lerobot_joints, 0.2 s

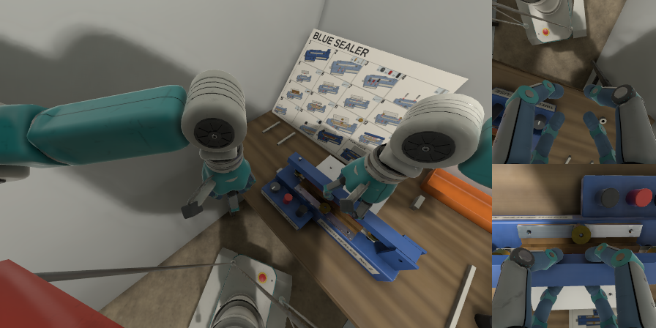R joints 36 29 -66 94 44 -81 52, 364 -132 102, 3 3 -100, 97 25 3, 39, tips 0 -26 122, 26 0 122, 0 26 123, -26 0 122. L joints 20 22 -58 109 29 -99 13, 279 111 122, 0 1 -100, -59 81 0, 36, tips 0 25 123, 25 0 123, 0 -25 123, -25 0 123. Torso joints 652. Base. Head 20 55. Camera 144 25 455, 54 20 -82, 34 -94 0
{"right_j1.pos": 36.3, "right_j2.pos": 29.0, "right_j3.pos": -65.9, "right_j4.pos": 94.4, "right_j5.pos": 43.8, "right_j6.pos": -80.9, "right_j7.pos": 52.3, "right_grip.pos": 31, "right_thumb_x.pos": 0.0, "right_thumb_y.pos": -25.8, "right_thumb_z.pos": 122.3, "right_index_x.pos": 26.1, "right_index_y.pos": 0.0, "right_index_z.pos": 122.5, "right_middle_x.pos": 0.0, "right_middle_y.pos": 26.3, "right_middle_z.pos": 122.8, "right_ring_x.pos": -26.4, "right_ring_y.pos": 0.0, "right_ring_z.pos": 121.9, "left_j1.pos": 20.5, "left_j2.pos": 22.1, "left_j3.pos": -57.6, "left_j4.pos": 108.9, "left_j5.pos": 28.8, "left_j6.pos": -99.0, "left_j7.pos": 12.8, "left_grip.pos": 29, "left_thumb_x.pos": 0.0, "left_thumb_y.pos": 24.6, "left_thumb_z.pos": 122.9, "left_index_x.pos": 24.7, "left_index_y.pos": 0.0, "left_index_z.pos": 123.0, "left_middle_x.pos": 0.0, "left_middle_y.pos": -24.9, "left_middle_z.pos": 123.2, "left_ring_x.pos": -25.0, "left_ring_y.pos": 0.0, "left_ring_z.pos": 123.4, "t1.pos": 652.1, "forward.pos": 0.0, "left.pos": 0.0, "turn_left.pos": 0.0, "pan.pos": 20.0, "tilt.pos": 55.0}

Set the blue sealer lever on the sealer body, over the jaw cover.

{"right_j1.pos": 36.0, "right_j2.pos": 28.7, "right_j3.pos": -66.1, "right_j4.pos": 93.5, "right_j5.pos": 43.5, "right_j6.pos": -80.1, "right_j7.pos": 52.0, "right_grip.pos": 19, "right_thumb_x.pos": 0.0, "right_thumb_y.pos": -2.6, "right_thumb_z.pos": 111.1, "right_index_x.pos": -6.7, "right_index_y.pos": 0.0, "right_index_z.pos": 103.1, "right_middle_x.pos": 1.0, "right_middle_y.pos": -7.6, "right_middle_z.pos": 101.9, "right_ring_x.pos": 4.9, "right_ring_y.pos": 0.0, "right_ring_z.pos": 104.0, "left_j1.pos": 20.5, "left_j2.pos": 22.1, "left_j3.pos": -57.6, "left_j4.pos": 108.9, "left_j5.pos": 28.8, "left_j6.pos": -99.0, "left_j7.pos": 12.8, "left_grip.pos": 29, "left_thumb_x.pos": 0.0, "left_thumb_y.pos": 24.6, "left_thumb_z.pos": 122.2, "left_index_x.pos": 25.7, "left_index_y.pos": 0.0, "left_index_z.pos": 122.8, "left_middle_x.pos": 0.0, "left_middle_y.pos": -25.2, "left_middle_z.pos": 122.7, "left_ring_x.pos": -24.6, "left_ring_y.pos": 0.0, "left_ring_z.pos": 123.3, "t1.pos": 652.1, "forward.pos": 0.0, "left.pos": 0.0, "turn_left.pos": 0.0, "pan.pos": 20.0, "tilt.pos": 55.0}
